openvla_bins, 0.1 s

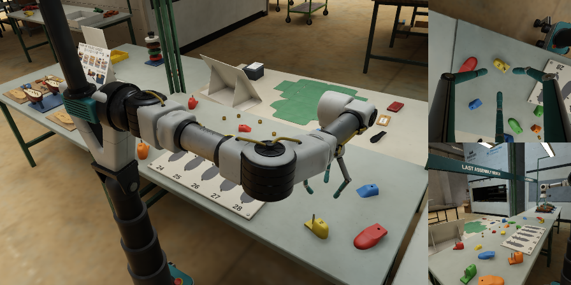R 347 145 1052, 9 82 56, -61 -40 68, 69, tips 0 -40 200, 36 21 200, -36 21 200. Base. Camera 954, -10 -82 -57

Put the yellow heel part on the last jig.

128 128 128 128 130 130 61 128 131 128 126 127 128 130 127 128 128 128 128
